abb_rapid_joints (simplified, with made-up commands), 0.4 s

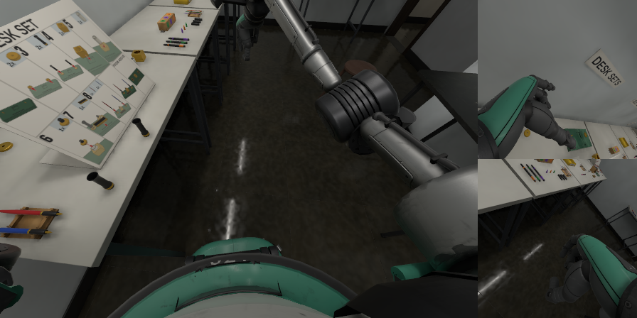R joints 80 6 -37 51 27 -78 19, 726 -91 137, 0 -1 -100, 100 9 0, 26, tips 16 19 107, 16 76 108, 6 43 75, -10 40 66, -22 39 60. L joints 33 37 67 118 39 -93 65, 354 639 370, 97 -17 -20, -16 -99 5, 72, tips 15 12 123, 16 -105 124, 6 -43 75, -10 -40 66, -21 -39 59. Torso joints 231. Base. Head -6 50. Camera 134 -6 417, 53 -7 -85, -11 -99 2
T_ROB_R: MoveAbsJ [79.8,5.8,-36.9,51.0,27.5,-77.6,19.3], v10, fine, tool0;
T_ROB_R: g_MoveTo 26.2;
T_ROB_R: Set_thumb [15.9,18.5,106.7];
T_ROB_R: Set_index [16.1,76.0,108.0];
T_ROB_R: Set_middle [6.2,43.4,74.6];
T_ROB_R: Set_ring [-10.0,40.2,66.0];
T_ROB_R: Set_little [-21.5,39.3,59.6];
T_ROB_L: MoveAbsJ [33.0,36.9,66.8,117.8,39.1,-92.6,65.0], v10, fine, tool0;
T_ROB_L: g_MoveTo 71.7;
T_ROB_L: Set_thumb [15.1,12.3,123.0];
T_ROB_L: Set_index [15.5,-105.5,123.8];
T_ROB_L: Set_middle [6.3,-43.3,74.7];
T_ROB_L: Set_ring [-10.0,-39.7,66.0];
T_ROB_L: Set_little [-21.0,-39.3,59.3];
Set_torso [230.6];
Set_base [0.0,0.0,0.0];
Set_head [-6.3,50.0];

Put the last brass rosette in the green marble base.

T_ROB_R: MoveAbsJ [79.9,5.8,-36.8,50.7,27.5,-77.5,19.1], v20, fine, tool0;
T_ROB_R: g_MoveTo 26.8;
T_ROB_R: Set_thumb [16.0,18.4,106.8];
T_ROB_R: Set_index [15.8,76.1,108.0];
T_ROB_R: Set_middle [6.2,43.1,74.1];
T_ROB_R: Set_ring [-10.1,40.3,65.6];
T_ROB_R: Set_little [-21.3,39.3,59.7];
T_ROB_L: MoveAbsJ [33.0,36.9,66.7,117.9,39.1,-92.6,65.0], v20, fine, tool0;
T_ROB_L: g_MoveTo 71.2;
T_ROB_L: Set_thumb [15.0,12.0,123.1];
T_ROB_L: Set_index [15.4,-105.6,124.0];
T_ROB_L: Set_middle [6.3,-43.3,74.6];
T_ROB_L: Set_ring [-10.1,-39.7,65.9];
T_ROB_L: Set_little [-20.6,-39.4,59.2];
Set_base [-3.0,10.1,-0.8];
